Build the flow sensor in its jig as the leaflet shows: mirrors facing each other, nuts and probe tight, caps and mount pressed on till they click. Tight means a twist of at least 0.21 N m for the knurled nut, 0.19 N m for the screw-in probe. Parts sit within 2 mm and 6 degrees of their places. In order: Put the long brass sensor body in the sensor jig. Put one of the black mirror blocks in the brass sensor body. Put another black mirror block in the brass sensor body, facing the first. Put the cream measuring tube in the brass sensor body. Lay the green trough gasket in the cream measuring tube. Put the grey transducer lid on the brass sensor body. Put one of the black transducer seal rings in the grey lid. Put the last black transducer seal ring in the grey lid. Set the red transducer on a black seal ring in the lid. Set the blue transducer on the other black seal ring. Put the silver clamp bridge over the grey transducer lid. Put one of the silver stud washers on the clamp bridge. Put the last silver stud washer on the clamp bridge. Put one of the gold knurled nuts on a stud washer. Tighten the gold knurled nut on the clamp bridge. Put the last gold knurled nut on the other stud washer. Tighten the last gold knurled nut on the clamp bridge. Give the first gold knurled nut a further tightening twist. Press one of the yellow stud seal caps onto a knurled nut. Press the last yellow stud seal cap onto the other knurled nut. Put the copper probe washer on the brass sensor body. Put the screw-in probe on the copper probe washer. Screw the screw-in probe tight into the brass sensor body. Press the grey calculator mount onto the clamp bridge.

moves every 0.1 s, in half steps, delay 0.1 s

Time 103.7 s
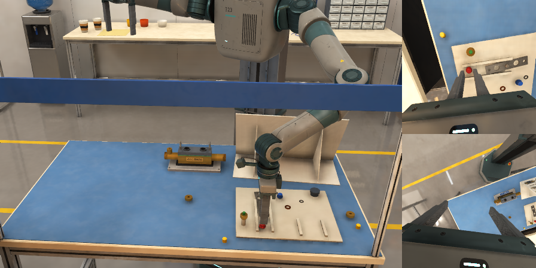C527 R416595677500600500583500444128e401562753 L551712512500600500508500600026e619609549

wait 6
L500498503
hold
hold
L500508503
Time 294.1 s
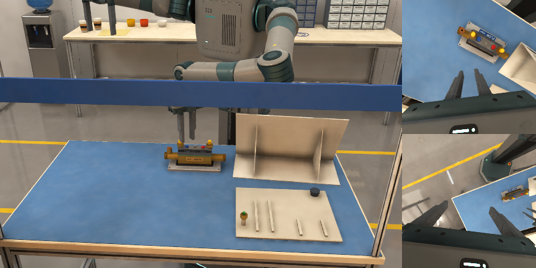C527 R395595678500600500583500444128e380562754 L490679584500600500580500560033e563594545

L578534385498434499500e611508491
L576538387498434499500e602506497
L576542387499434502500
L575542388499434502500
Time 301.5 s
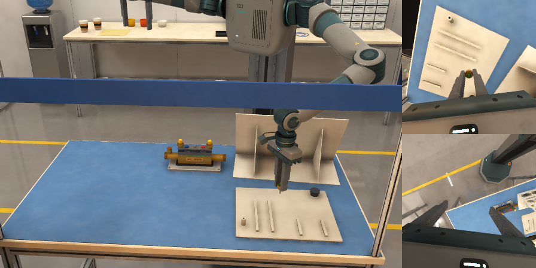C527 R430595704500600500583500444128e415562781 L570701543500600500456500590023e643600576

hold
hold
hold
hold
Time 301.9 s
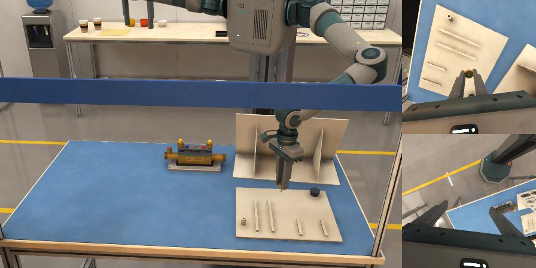C527 R431595705500600500583500444128e415562781 L571701544500600500456500590023e642600576

hold
hold
L491494511500494500500
L474490522500484500500
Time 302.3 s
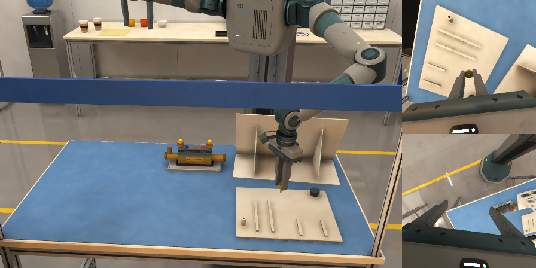C527 R431595705500600500583500444128e415562781 L570701544500600500456500590023e642600576

L444480542500470500500
L422472560500458500500
L403466573500448500500
L396464580500442500500
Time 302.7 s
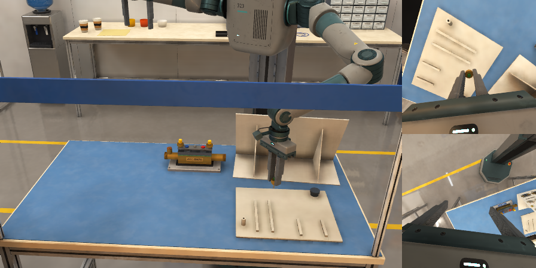C527 R431595705500600500583500444128e415562781 L561698551500600500440500580023e636601575

L392462582500440500500
L391462584500440500500e411506491
L390462585500440500500
L391462584500438500500
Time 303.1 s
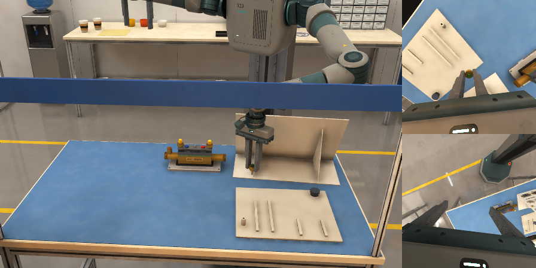C527 R431595705500600500583500444128e415562781 L542691565500600500416501554023e622602573

L393462585502438501500
L393462585502438501500
L393462585502438501500
L391462584500440500500
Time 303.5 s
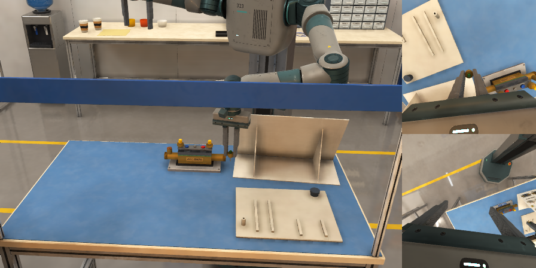C527 R431595705500600500583500444128e415562781 L523685579500600500402500521023e604605574

L392464582500440500500e383504522
L391466584499438502500
L391468584499438502500
L390474585499438502500
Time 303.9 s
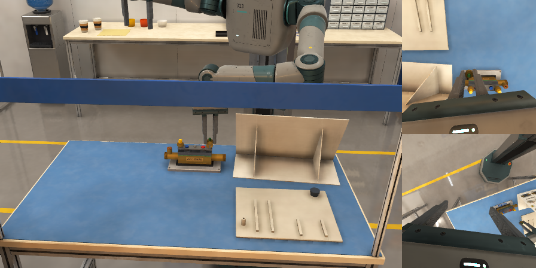C527 R430595705500600500583500444128e415562781 L503680593500600500401500484023e584606578

L391482586500438500500
L391492586500438500500
L391506584499438502500
L396524580499440502500
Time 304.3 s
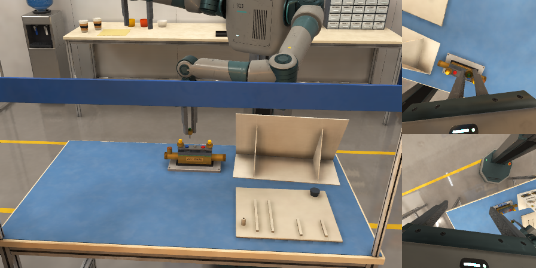C527 R431595705500600500583500444128e415562781 L484677607501600500414501450023e564608588

L414548569500450503500
L434566554500462503500
L460566532500476503500
L480558517499486502500
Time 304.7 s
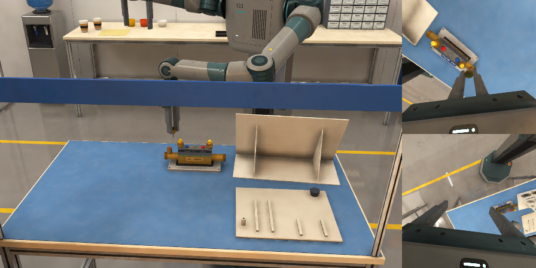C527 R430595705500600500583500444128e415562781 L469686619501600501431501427023e551614600

L495544506
L500530503
L502516501
hold
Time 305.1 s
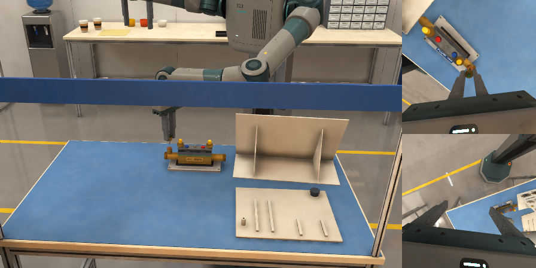C527 R431595705500600500583500444128e415562781 L467693620500600500434500425023e550617602

hold
hold
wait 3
L506498499
hold
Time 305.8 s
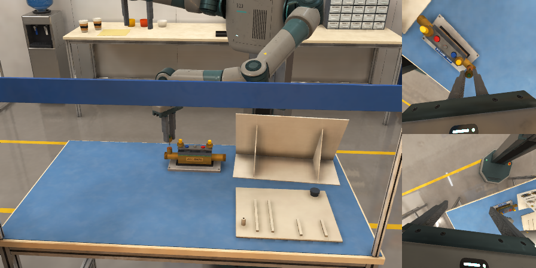C527 R431595705500600500583500444128e415562781 L467694620500600500434500425023e550618602

hold
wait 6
L501504498
L500510497
L500514497500498500500
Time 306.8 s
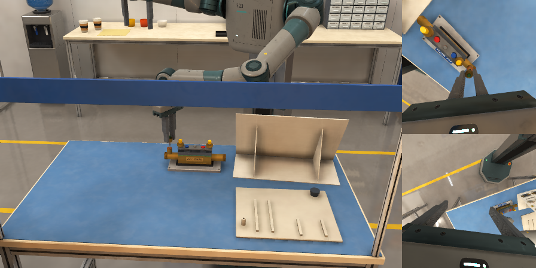C527 R431595705500600500583500444128e415562781 L467694620500600500434500425023e550618602

L501514498
L503518500
L503522500
L503520500
